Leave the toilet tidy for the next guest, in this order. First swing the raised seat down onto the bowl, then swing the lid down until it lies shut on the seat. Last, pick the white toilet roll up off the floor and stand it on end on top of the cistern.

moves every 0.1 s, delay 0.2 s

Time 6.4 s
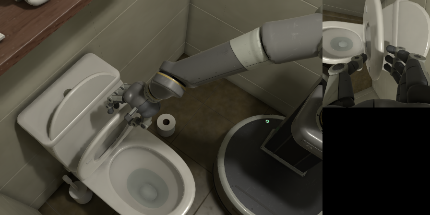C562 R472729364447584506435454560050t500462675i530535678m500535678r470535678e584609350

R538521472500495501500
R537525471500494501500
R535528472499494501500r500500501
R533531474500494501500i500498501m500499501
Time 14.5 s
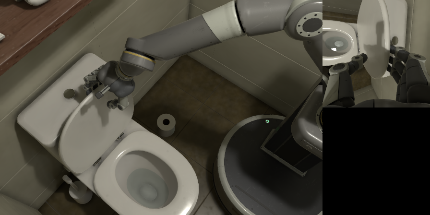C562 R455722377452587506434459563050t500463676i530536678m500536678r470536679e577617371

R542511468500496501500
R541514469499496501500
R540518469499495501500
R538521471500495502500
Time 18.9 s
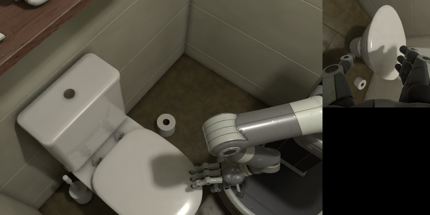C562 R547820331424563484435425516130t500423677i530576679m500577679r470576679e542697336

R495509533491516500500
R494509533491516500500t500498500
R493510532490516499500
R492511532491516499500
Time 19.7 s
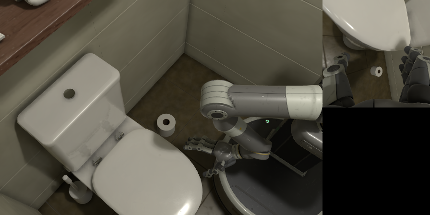C562 R541829361422563505455439565150t500412676i530585678m500585678r470585678e543702366

R489511532491516499500
R490511533491516499500e503494516
R490511533490516499500
R490511533491515499500
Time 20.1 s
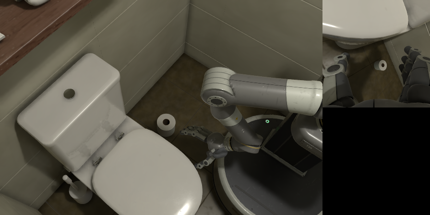C562 R536834375425565515472450582150t500412676i530585678m500585678r470585678e544701376

R490511533491515498500
R490511533491516498500
R490511534491516499500
R490512534491516499500
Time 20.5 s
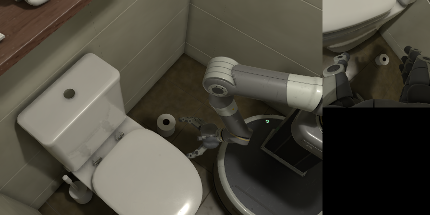C562 R532840390431569522493463593150t500412676i530585678m500585678r470585678e547699384

R490512534491516498500
R491511534490516498500
R491511534490516499500
R490511535491516499500
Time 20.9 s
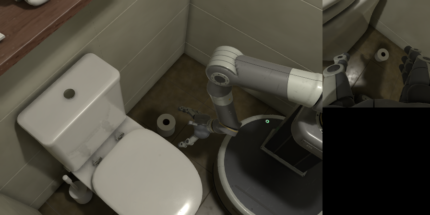C562 R527845406438574528516477596150t500412676i530585678m500585678r470585678e550698392

R490511535491516498500
R491510533491515498500
R492509530492513499500
R494508524494511499500
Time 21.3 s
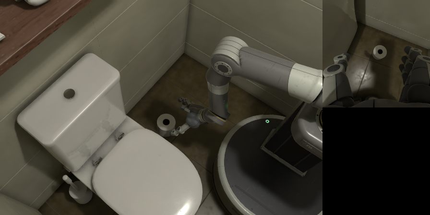C562 R523851421447579531540490591150t500412676i530585678m500585678r470585678e554697401

R495507520495509499500
R497504513497506500500
R499501505499502500500
hold
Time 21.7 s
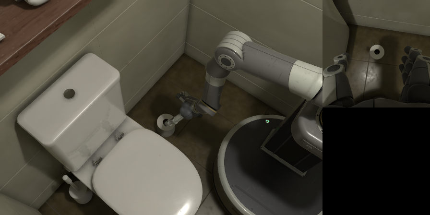C562 R520855432454583531555499583150t500412676i530585678m500585678r470585678e558699407

hold
hold
R500501500
R500506500e499506498
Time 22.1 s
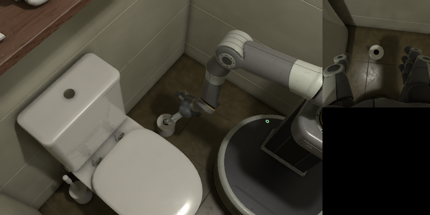C562 R520855434454583532557500582150t500412676i530585678m500585678r470585678e559699408

R500512500e498511498
R500517500e499517499
R500520500e500521500
R500523500e501523500
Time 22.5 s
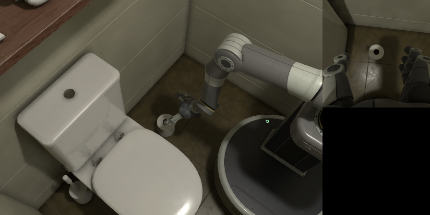C562 R520859434455583531557500582150t500412676i530585678m500585678r470585678e558702407

R500521500e501521500
R500516500e500515500
R500517499e500517500
R501517499e500517500
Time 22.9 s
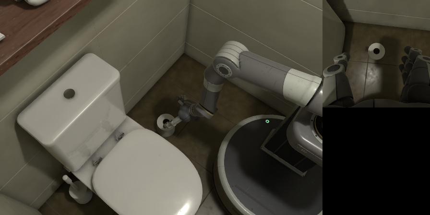C562 R520868434454583532557500582150t500412676i530585678m500585678r470585678e559711407

R501515500e500515500
R500515500e500515500
R500515500e500515500
R500514500e499514500
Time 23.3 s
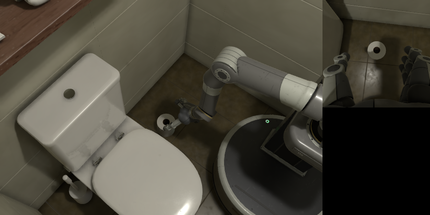C562 R520875434454583532557500582150t500412676i530585678m500585678r470585678e559718407

R500518500e500518500
R500519500e500518500
R500518500e500518500
R500517500e500517500
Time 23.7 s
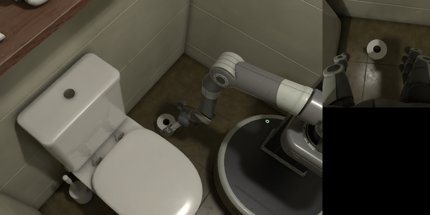C562 R520883434455583531557500582150t500412676i530585678m500585678r470585678e558726407

R500517500e500517500
R500518500e500517500
R500518500e500518500
R500517500e500517500
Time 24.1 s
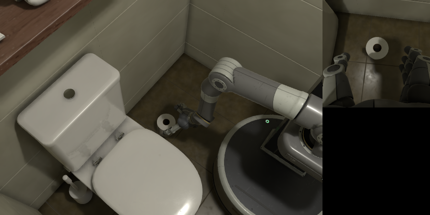C562 R520891434454583532557500582150t500412676i530585678m500585678r470585678e558734407

R500517500e500517500
R500517500e500516500
R500513500e499513500
R500507500
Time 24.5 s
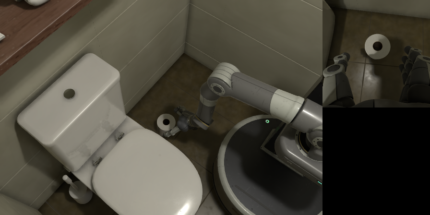C562 R520899434454583532557500582150t500412676i530585678m500585678r470585678e558742407

hold
hold
hold
R500500500
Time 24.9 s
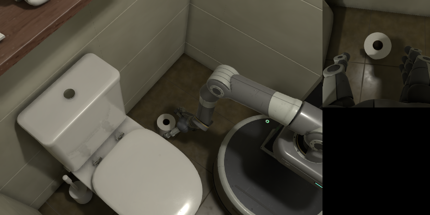C562 R520901434454583532557500582150t500412676i530585678m500585678r470585678e558745407

hold
R498505502t500505500i500495500m500495500r500495500
R494516507
R489527511i500495500m500495500r500495500
R485534513t500503500
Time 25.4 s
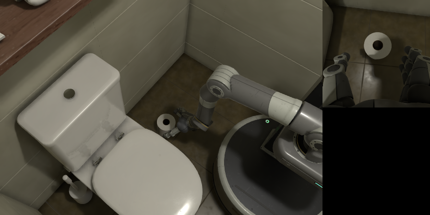C562 R519902434454583532557500582147t500413676i530584678m500584678r470584678e558746407

R483535513t500503501i500498500m500498500r500498500
R484531512t500500499i500500499m500499500r500500499
R486525510t500502500i500498500m500498500r500498500
R490518507t500500499i500501500m500501500r500501500
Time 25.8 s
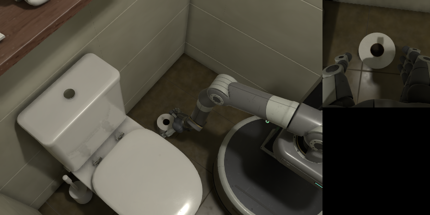C562 R513916440455583531557500582137t500418677i530579678m500579678r470579678e561762406

R494512504500500500500
R497505502
hold
hold
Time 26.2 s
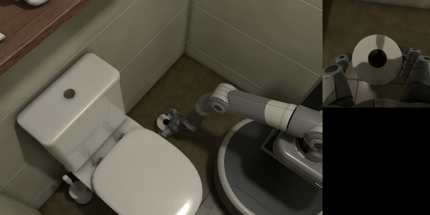C562 R509925443455583531557500582136t500419676i530579678m500579678r470579678e564773404

hold
Rt500508500i500492500m500493500r500492500
Rt500512500i500488500m500489500r500488500
Rt500511500i500488500m500489500r500488500
Rt500507500i500488500m500489500r500488500
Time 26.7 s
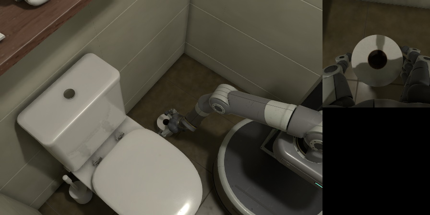C562 R508925443455583531557500582129t500423676i530575678m500576678r470575678e564773403

Rt500505500i500488500m500489500r500488500
Rt500505500i500488500m500489500r500488500
Rt500507500i500488500m500502500r500488500
Rt500496500i500488500r500501500
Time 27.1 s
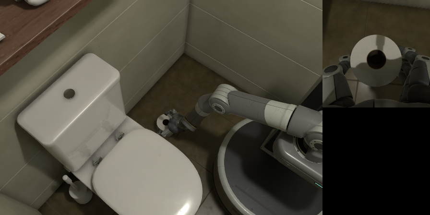C562 R508925443455583531557500582107t500432676i530560678m500562678r470560678e564773403

Ri500488500
Rt500503500i500501500m500497500r500499500
Rt500510501i500502500m500494500r500496500
Rt500514501i500501500m500493500r500494500
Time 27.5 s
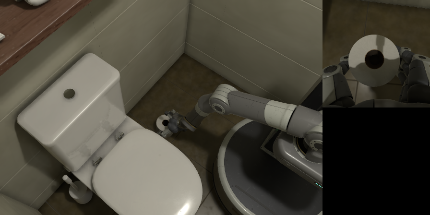C562 R508925443455583531557500582113t500428676i530550678m500565678r470559678e564773403

R500495500t500510501i500497500
R500484499500499500500t500510500i500493500m500494500r500492500
R499472497
R499463495500498500500e488459506
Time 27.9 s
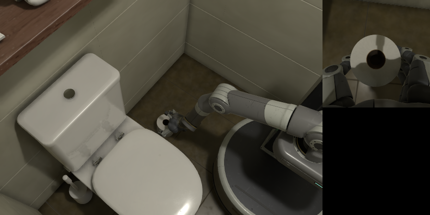C562 R508923443455583531556500583103t500434676i530553678m500561678r470558678e564772404

R499456494e488453505
R499451492500498500500e490447503
R499458492e493457501
R500479496e497479500
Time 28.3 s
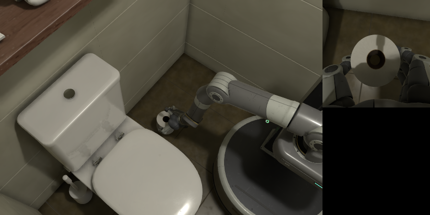C562 R508906440454583531555500584100t500436676i530551678m500559678r470556678e559755406

Re500496501
R500500500
hold
hold
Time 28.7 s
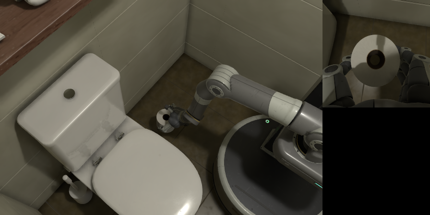C562 R508898439453583530554500584099t500436676i530551678m500558678r470556678e558744406

R499488497499499500500
R498476493
R496464491500499500500
R496459488
R495452487500498500500e496454487
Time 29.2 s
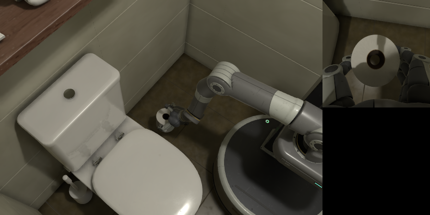C562 R508893438453583529553500585098t500436676i530550678m500558678r470555678e558738407

R495449486
R495447486500499500500t500509500i500493499m500495500r500493500
R495446486500498500500
R495447485
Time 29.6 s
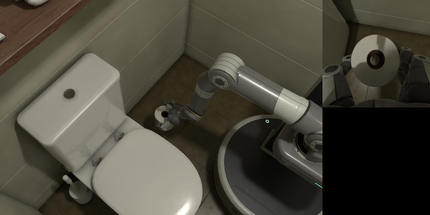C562 R506873432452583528551500586098t500436676i530550678m500558678r470555678e556718402

R495447485500499499500
R494447485500498500500
R494447486500498500500
R495448486
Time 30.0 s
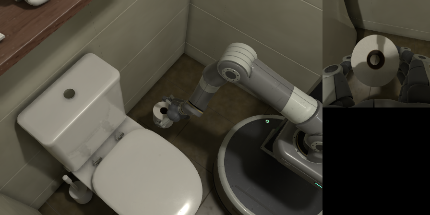C562 R504849425452583527549500587096t500437676i530549678m500557678r470554678e560696394

R494447486500498500500
R494447486
R494447486499498499500
R494447486
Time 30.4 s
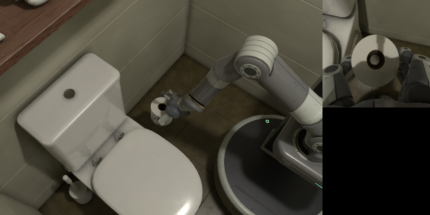C562 R502826419451583526547500588096t500437676i530549678m500556678r470554678e568677384

R494447487500499500500
R493446485500498500500
R492446486500498500500
R492447487500498500500
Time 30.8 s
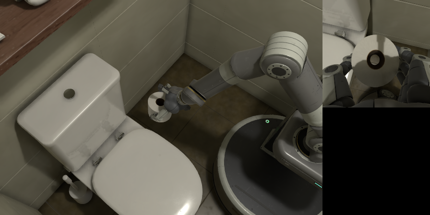C562 R499803412451583525545500589096t500437676i530549678m500556678r470554678e581661373

R491447486
R491447487500498500500
R490447487e526486483
R490447489500498499500e524489488
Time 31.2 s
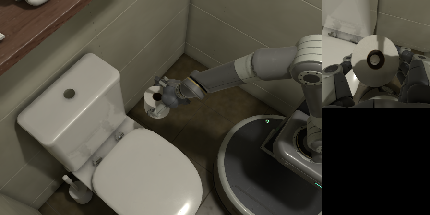C562 R496779406450583523543500590096t500437676i530549678m500556678r470554678e593650362

R488447489e522491491
R486447489500498500500
R484448489500498500500
R482449491500498500500
